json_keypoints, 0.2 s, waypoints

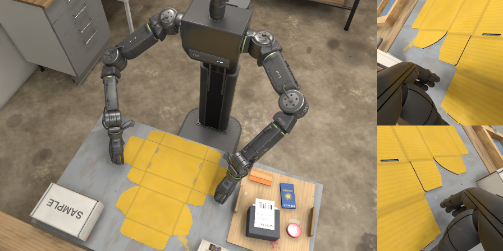R 605 -252 897, -10 -11 -99, 90 42 -14, 81, tips 13 -10 103, 18 89 104, 3 90 105, -11 90 102, -24 88 86. L 603 252 899, -11 11 -99, -90 41 15, 81, tips 13 10 103, 18 -89 104, 3 -90 105, -11 -90 102, -24 -88 86. Base. Camera 1042 275 2109, -49 -20 -85, -37 93 -1
{"right": {"points": [617.0, -238.4, 1015.9, 559.5, -272.8, 904.4, 649.6, -230.3, 890.2], "thumb": [12.7, -10.4, 103.3], "index": [17.7, 89.0, 104.3], "middle": [3.3, 89.6, 105.3], "ring": [-10.5, 89.9, 102.2], "little": [-23.7, 87.9, 85.7]}, "left": {"points": [617.0, 238.9, 1017.1, 558.2, 272.6, 906.0, 648.5, 230.8, 891.1], "thumb": [12.7, 10.3, 103.3], "index": [17.7, -89.0, 104.3], "middle": [3.3, -89.5, 105.2], "ring": [-10.5, -90.1, 102.1], "little": [-23.7, -87.9, 85.7]}, "base": [0.0, 0.0, 0.000]}

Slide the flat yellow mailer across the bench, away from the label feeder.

{"right": {"points": [616.5, -238.9, 1014.9, 559.7, -273.4, 903.0, 649.7, -230.5, 889.3], "thumb": [12.5, -10.3, 103.3], "ring": [-10.6, 89.9, 102.2], "little": [-23.7, 87.8, 85.8]}, "left": {"points": [617.4, 238.5, 1015.2, 559.1, 272.1, 903.8, 649.6, 230.5, 889.3]}, "base": [-0.2, -0.7, 0.000]}
